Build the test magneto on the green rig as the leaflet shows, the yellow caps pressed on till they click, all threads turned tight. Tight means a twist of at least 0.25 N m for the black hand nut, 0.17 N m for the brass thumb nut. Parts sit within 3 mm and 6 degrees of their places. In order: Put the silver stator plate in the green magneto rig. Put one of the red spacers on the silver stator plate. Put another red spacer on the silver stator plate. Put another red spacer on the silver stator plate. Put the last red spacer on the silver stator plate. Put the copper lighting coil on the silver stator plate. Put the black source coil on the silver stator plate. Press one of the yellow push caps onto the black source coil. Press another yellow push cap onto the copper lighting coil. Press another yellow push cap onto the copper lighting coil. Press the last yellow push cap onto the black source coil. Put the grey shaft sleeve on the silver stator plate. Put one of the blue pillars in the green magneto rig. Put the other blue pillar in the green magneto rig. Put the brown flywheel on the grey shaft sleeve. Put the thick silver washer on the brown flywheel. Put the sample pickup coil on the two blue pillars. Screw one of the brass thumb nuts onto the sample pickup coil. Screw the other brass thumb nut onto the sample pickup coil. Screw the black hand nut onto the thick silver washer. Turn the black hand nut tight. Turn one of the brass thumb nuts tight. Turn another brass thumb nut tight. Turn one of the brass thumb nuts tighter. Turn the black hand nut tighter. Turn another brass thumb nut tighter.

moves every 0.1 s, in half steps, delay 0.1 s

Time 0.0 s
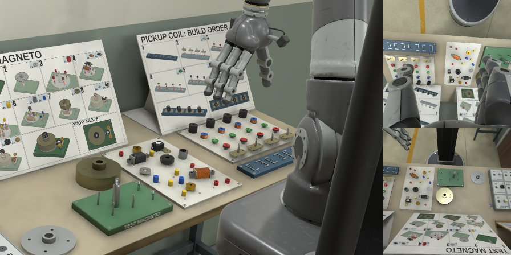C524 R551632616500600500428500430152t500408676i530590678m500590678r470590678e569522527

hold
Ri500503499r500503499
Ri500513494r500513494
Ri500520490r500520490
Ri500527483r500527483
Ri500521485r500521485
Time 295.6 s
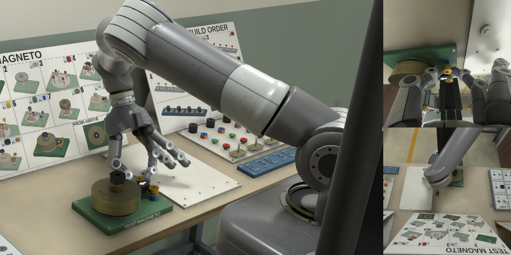C524 R494685585530590467583493556016t500479675i530611668m500519678r470614666e490579521

R500498500500512500500i500498501m500460478r500492505
R502498500502518500500i500498501r500492505
R502498500500524500500i500495503r500493504
R502498500500530500500i500494503r500493504
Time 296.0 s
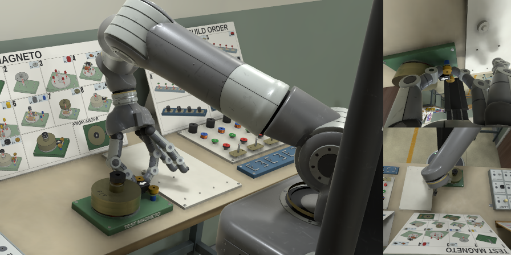C524 R494685585526590464589493545016t500479675i530607670m500519678r470604672e491580522

R504498501500538500500
R504498501500544502500i500496502r500496502
R504498501500548502500i500495503r500497501
R506498501500550500500
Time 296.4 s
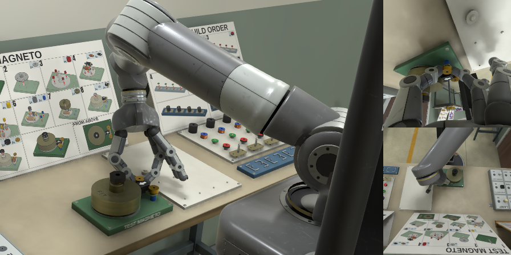C524 R494685585513590458599493515016t500479675i530601674m500519678r470598675e492580526

R504500499500552500500r500497501e501506506
R504500499500548502500
R502502499500530502500
Rt500528487i500500499m500462480r500498501
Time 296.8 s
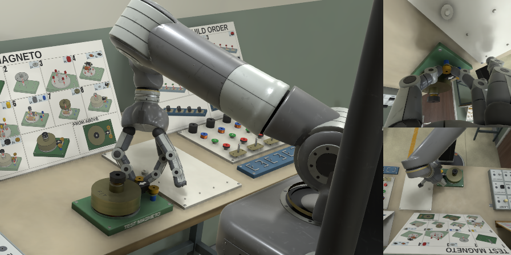C524 R495685586500590456599493485017t500478676i530598676m500518677r470596676e492580526

hold
Ri500499500
Rt500522491i500498501m500470486
Rt500508498i500499501m500489497r500501500
Rt500499500i500501500m500501500
Rt500498500m500502500
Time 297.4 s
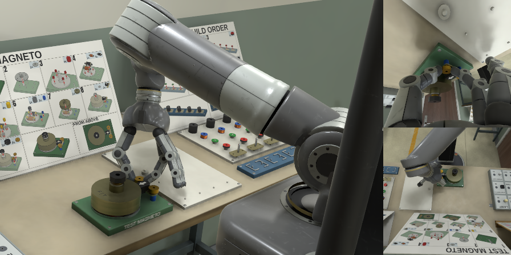C524 R495685586499590456598493484019t500476677i530597676m500519677r470595676e492580526

Rt500497499m500503500
Rt500496499m500503500
R500502498m500503500
Rt500498500m500503500
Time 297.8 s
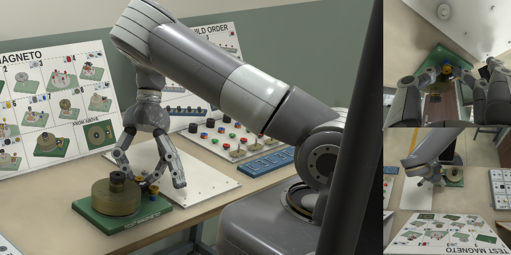C524 R495685585499590456598493483026t500472676i530598675m500522677r470595676e492580527

R499500498500496500500
R498500500500474500500m500502501
R496500501500450500500
R496500499500434500500i500511494r500512493
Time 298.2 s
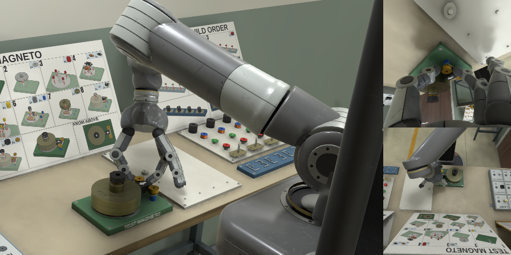C524 R494685585507590457600493503029t500472676i530598675m500524678r470595676e492580526

R494500499500426500500i500516490r500516491e491500479
R495498497500428498500i500520487m500501500r500516490
R495500497500440498500i500515489r500516489
R496500499500464500500i500510492r500513490
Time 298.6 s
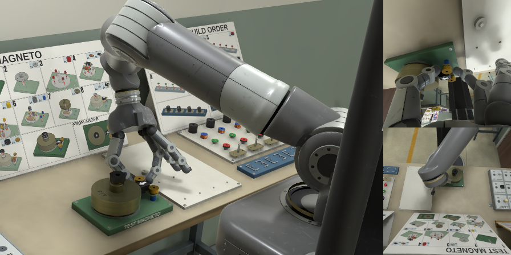C524 R494685585528590466585493552029t500472676i530619662m500525678r470614665e490579522

Ri500504496r500509493
Ri500503497
hold
Rt500503500i500506495m500497500r500502498
Rt500504500m500496500r500501499
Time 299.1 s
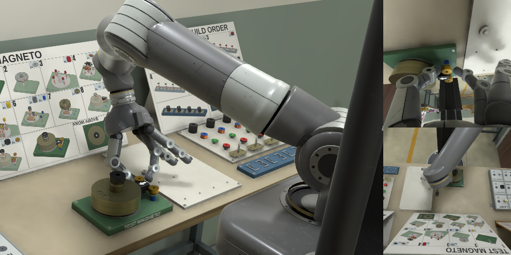C524 R494685586530590467582493557029t500473676i530618663m500525678r470623658e490579521

Rt500504500m500496500
Rt500504500m500496500
Rt500499500m500501500
Rt500509497i500499501m500486495r500497502
Rt500519492i500495504m500471487r500493506
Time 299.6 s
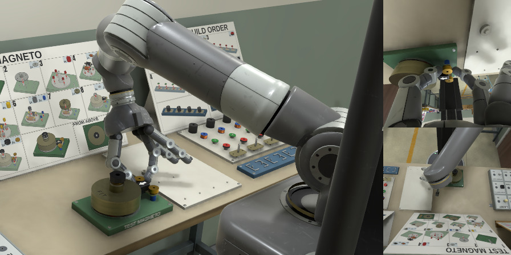C524 R494685585530590467582493557022t500477676i530624657m500522678r470624657e490579521

Rt500526488i500491507m500461480r500492506
Ri500492506r500492506
R500498498500504500500t500525488i500492506r500492506
R500498498500506500500i500492505r500492505
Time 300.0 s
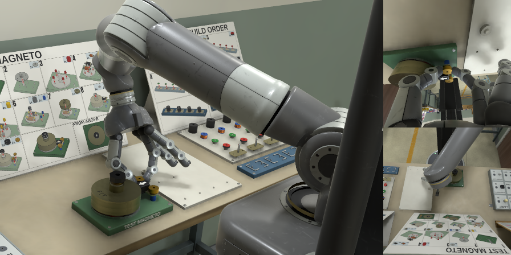C524 R494685585530590467582493556017t500479675i530615664m500519677r470615665e490579521

R502498499500512500500t500525489i500492505r500492505
R502498499500518500500i500492505r500492505
R502498500500526500500i500492505r500492505
R502498500500532500500i500492505r500492505
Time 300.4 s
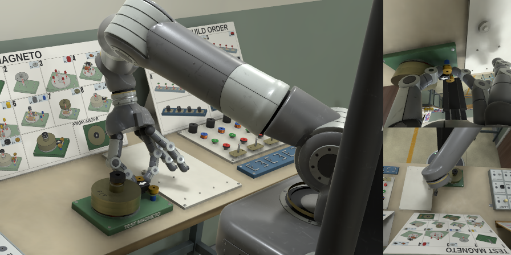C524 R494685585526590465588493548017t500479675i530605671m500520677r470605671e491579522

R504498501500538500500i500493504r500492504
R504498501500544500500
R504498501500548500500
R505498503500550500500e501508506
